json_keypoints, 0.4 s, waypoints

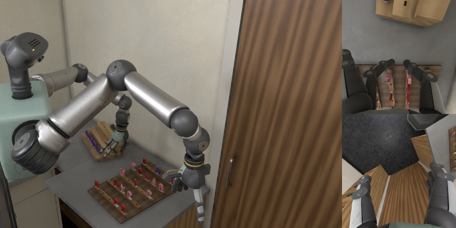R 501 -451 1296, 0 0 -100, 0 100 0, 126, tips 0 -75 145, 23 74 147, 0 74 147, -23 74 147. L 484 365 979, -9 10 -99, 97 25 -6, 18, tips 0 19 145, 23 -101 131, 0 -17 147, -23 -102 129. Base. Camera 100 -1130 2006, 38 81 -45, 92 -40 5
{"right": {"points": [501.6, -451.2, 1415.6, 501.2, -524.2, 1295.5, 501.3, -378.1, 1295.6], "thumb": [0.0, -75.3, 145.1], "index": [23.0, 73.6, 146.7], "middle": [0.0, 73.6, 146.7], "ring": [-23.0, 73.6, 146.7]}, "left": {"points": [495.1, 352.4, 1098.0, 502.5, 369.2, 977.9, 466.0, 359.9, 980.3], "thumb": [0.0, 18.5, 145.0], "index": [23.0, -100.6, 131.0], "middle": [0.0, -16.9, 146.6], "ring": [-23.0, -102.4, 129.4]}, "base": [0.0, 0.0, 0.000]}

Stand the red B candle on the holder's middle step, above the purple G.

{"right": {"points": [501.6, -453.3, 1416.5, 501.3, -526.2, 1296.4, 501.3, -380.1, 1296.6]}, "left": {"points": [582.5, 206.2, 1078.1, 584.6, 234.8, 960.0, 549.0, 221.4, 962.3], "thumb": [0.0, 19.3, 145.0], "index": [23.0, -102.6, 129.0], "middle": [0.0, -17.0, 146.6], "ring": [-23.0, -102.4, 129.6]}, "base": [0.1, 0.1, 0.000]}
